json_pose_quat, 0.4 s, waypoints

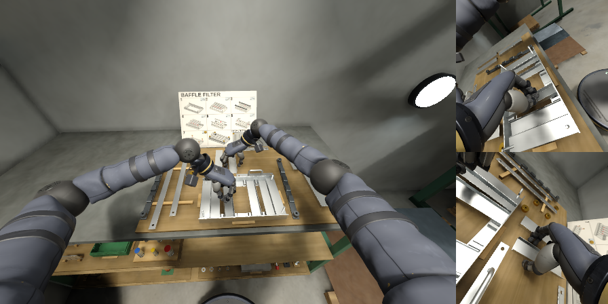R 647 -27 878, 0 0 -100, -4 100 0, 45, tips 15 17 124, 24 77 126, 6 77 126, -10 40 66, -21 39 60. L 440 13 922, -14 2 -99, -8 100 3, 0, tips 15 -44 124, 23 -53 125, 6 -53 125, -10 -41 60, -22 -40 55. Base. Camera 135 0 1400, 76 0 -65, -1 -100 0
{"right": {"position": [0.647, -0.027, 0.878], "rotation": [0.000, -0.021, 1.000, 0.001], "gripper": 0.045, "thumb": [0.015, 0.017, 0.124], "index": [0.024, 0.077, 0.126], "middle": [0.006, 0.077, 0.126], "ring": [-0.010, 0.040, 0.066], "little": [-0.021, 0.039, 0.060]}, "left": {"position": [0.440, 0.013, 0.922], "rotation": [0.072, 0.041, -0.997, -0.011], "gripper": 0.000, "thumb": [0.015, -0.044, 0.124], "index": [0.023, -0.053, 0.125], "middle": [0.006, -0.053, 0.125], "ring": [-0.010, -0.041, 0.060], "little": [-0.022, -0.040, 0.055]}, "base": [0.000, 0.000, 0.000]}

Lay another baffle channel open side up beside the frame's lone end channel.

{"right": {"gripper": 0.046, "thumb": [0.015, 0.016, 0.124]}, "left": {"position": [0.439, 0.013, 0.912], "thumb": [0.015, -0.047, 0.122], "index": [0.023, -0.051, 0.125], "middle": [0.006, -0.052, 0.125], "ring": [-0.010, -0.042, 0.060], "little": [-0.021, -0.040, 0.055]}}
